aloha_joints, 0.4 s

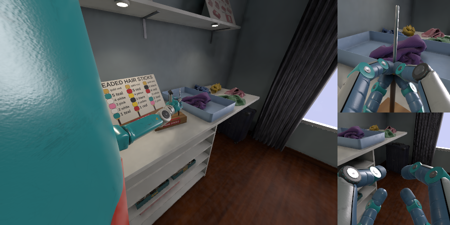R joints 5 29 -73 109 -86 -42 -123, 320 -29 147, 85 53 0, 38 -61 -70, 30, tips 0 -22 123, 22 0 123, 0 21 123, -22 0 123. L joints 4 13 20 75 -121 -14 -90, 512 585 152, 85 53 5, 33 -59 73, 3, tips 0 6 123, 7 0 122, 0 -10 123, -11 0 122. Torso joints 564. Base. Head 58 28. Camera 124 77 407, 47 75 -47, 85 -53 0
[0.068, 0.233, 0.350, 1.312, -2.106, -0.248, -1.575, 0.02, 0.000, 0.006, 0.123, 0.007, 0.000, 0.122, 0.000, -0.010, 0.123, -0.011, 0.000, 0.122, 0.082, 0.514, -1.267, 1.894, -1.505, -0.740, -2.154, 0.23, 0.000, -0.022, 0.123, 0.022, 0.000, 0.123, 0.000, 0.021, 0.123, -0.022, 0.000, 0.123, 0.564, 0.000, 0.000, 0.000, 1.013, 0.488]

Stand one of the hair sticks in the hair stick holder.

[0.069, 0.277, 0.280, 1.239, -2.116, -0.324, -1.501, 0.00, 0.000, -0.003, 0.118, -0.005, 0.000, 0.115, 0.000, 0.003, 0.116, 0.000, 0.000, 0.116, 0.082, 0.513, -1.267, 1.894, -1.504, -0.739, -2.156, 0.23, 0.000, -0.022, 0.123, 0.021, 0.000, 0.123, 0.000, 0.021, 0.123, -0.021, 0.000, 0.123, 0.564, 0.000, 0.000, 0.000, 1.013, 0.488]
